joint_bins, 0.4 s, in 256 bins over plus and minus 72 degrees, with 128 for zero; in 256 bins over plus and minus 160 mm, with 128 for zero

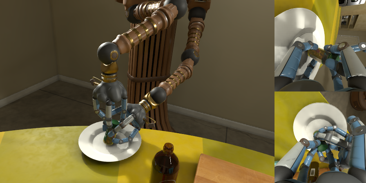R joints -8 103 115 85 -100 -66 -144, 715 -562 113, 9 2 -100, 32 95 5, 33, tips 0 -12 178, 119 0 174, 1 40 191, -24 -3 177. L joints -31 59 -54 33 -93 21 -2, 725 -566 54, 27 -87 -41, 75 -8 65, 46, tips 0 31 177, 31 7 176, -8 -35 176, -31 1 177. Torso joints 406. Camera 1403 -746 614, -82 35 -45, 36 93 7

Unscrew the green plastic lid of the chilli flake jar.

128 128 128 128 128 128 128 70 128 110 132 128 128 128 130 149 131 119 130 128 128 128 128 128 128 128 128 40 128 128 128 128 128 128 128 128 128 128 128 128 128
